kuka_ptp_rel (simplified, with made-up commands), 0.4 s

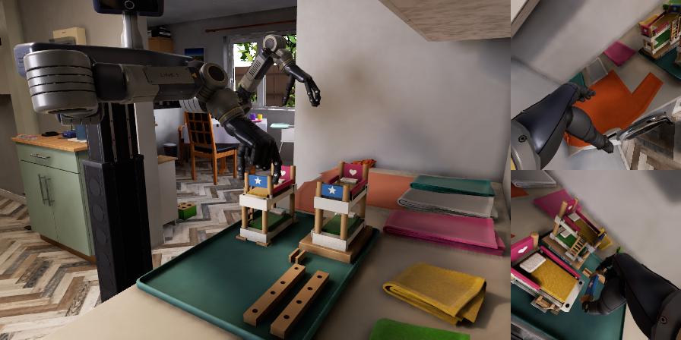R joints 30 99 -87 106 64 -79 74, 495 -50 173, 0 0 -100, 99 10 0, 45, tips 15 6 125, 15 88 125, 7 45 63, -10 42 56, -22 42 51. L joints 96 85 -41 101 92 -102 3, 350 454 311, 0 0 -100, -100 0 0, 96, tips 15 12 123, 21 -106 124, 4 -106 125, -13 -107 122, -28 -104 102. Torso joints 614. Base. Camera 888 -669 374, -53 81 -25, 84 54 -1

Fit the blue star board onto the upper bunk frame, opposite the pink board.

R: PTP_REL {A1 -3.80, A2 0.40, A3 -0.46, A4 1.86, A5 -1.11, A6 -5.11, A7 8.54}
R: GRIP(30.3)
L: PTP_REL {A1 -0.04, A2 0.06, A3 0.01, A4 0.09, A5 0.02, A6 0.00, A7 0.14}
